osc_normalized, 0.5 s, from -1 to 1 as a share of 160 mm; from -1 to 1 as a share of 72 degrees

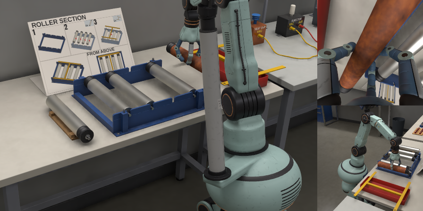R 365 -160 116, -1 1 -100, 17 98 1, 47, tips 0 -42 147, 20 17 144, -20 18 144. Base. Camera -911 1292 953, 62 -62 -48, -69 -72 4

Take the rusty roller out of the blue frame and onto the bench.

[0.001, -0.019, -0.493, 0.000, 0.000, 0.000, 0.54, 0.000, 0.000, 0.000, 0.008, -0.003, 0.000, -0.006, -0.009, 0.005, 0.000, 0.000, 0.000]
